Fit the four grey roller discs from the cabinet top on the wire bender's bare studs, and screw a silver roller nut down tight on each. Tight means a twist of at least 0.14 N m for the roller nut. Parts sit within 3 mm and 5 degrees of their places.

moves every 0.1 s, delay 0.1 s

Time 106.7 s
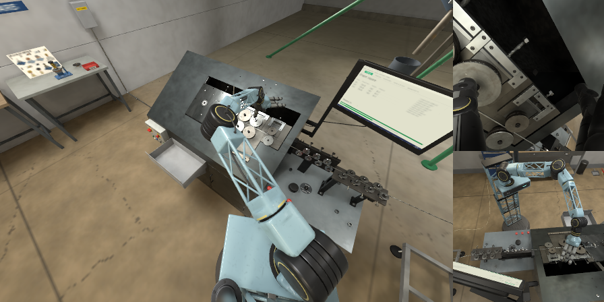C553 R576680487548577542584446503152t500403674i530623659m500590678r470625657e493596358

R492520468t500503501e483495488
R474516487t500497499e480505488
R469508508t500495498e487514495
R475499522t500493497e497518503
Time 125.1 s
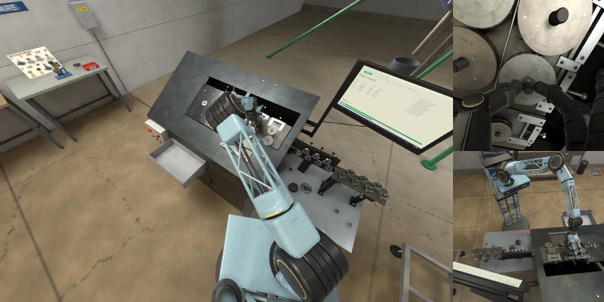C553 R556699484532584544526448581017t500478675i530610668m500519677r470613666e500584359

R500503502509525511500r500492505
R501503501510525512500i500496502r500492505e487516498
R501502501509523511500i500495502r500492505
R501503502508520509500i500495503r500494503
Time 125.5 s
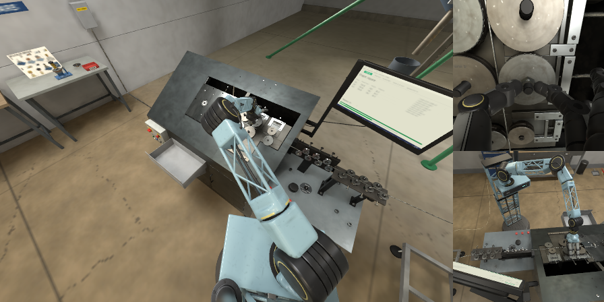C553 R556699484533584543560446559017t500478675i530604672m500519677r470603672e495589358

R501502502505513506500i500494503r500497501
hold
Rr500497501
R501503501i500497501r500496502
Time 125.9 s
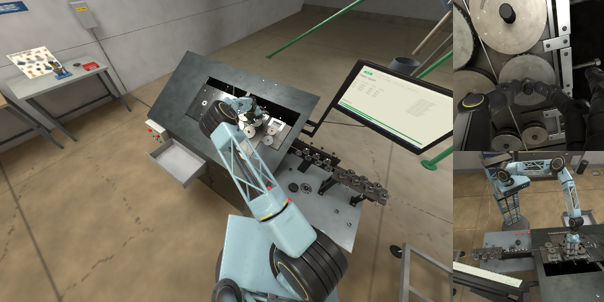C553 R556699484533584542571448547018t500478675i530598675m500519677r470599675e493592358

R501502501t500515494i500498501m500476490r500497501
R501501500t500505498i500501500m500491497r500501500
R500500499t500499500m500500501r500503499
R500499499m500501500
R500498499r500501499
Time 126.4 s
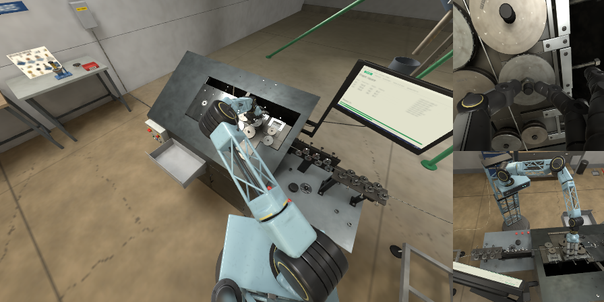C553 R555699484533584543571448547020t500477675i530598676m500520678r470598675e493592357

R500498499t500499500m500500499
R499497498t500498499m500502499
R497492496t500493500i500509495m500508500r500509495
R495486494i500515491r500517490
